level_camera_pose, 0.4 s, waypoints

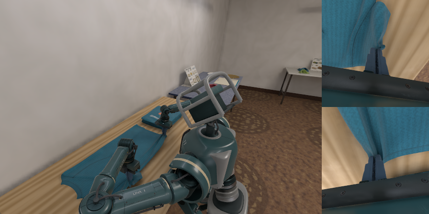R 35 725 1042, -1 100 0, -86 -1 51, 3. L -154 680 584, 0 100 1, 86 0 -50, 3. Base. Camera 1530, 0 43 90, 100 -1 0
R509681511499600500414499551003 L462670396500600501586500450003 B500500500

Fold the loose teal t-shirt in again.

R506678512499600500414499551003 L453660401499600501586501450002
